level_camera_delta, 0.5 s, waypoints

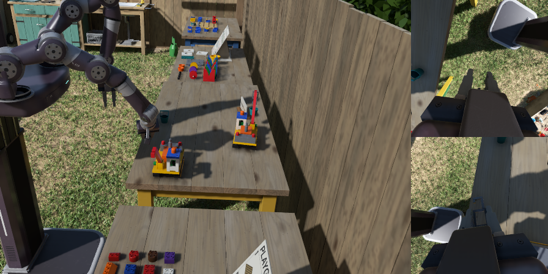R -241 785 1514, -14 77 62, 96 -4 27, 31. L -441 696 1658, -1 100 0, -98 -1 -21, 30. Base. Camera 1677, 2 46 89, 100 -4 0

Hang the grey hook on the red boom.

R503424461460437476469 L500500500500500499500 B500500500
